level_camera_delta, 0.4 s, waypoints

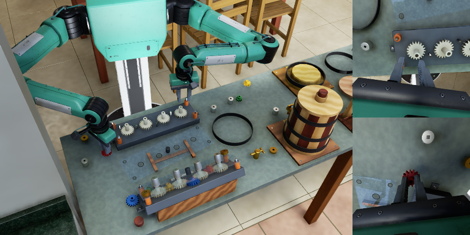R -274 1022 796, 1 100 0, -75 1 66, 14. L 26 973 1021, 0 100 0, -98 0 -18, 30. Base. Camera 1092, 0 73 68, 100 1 0

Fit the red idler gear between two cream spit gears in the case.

R551450545500484500486 L565504529500491500500 B500500500
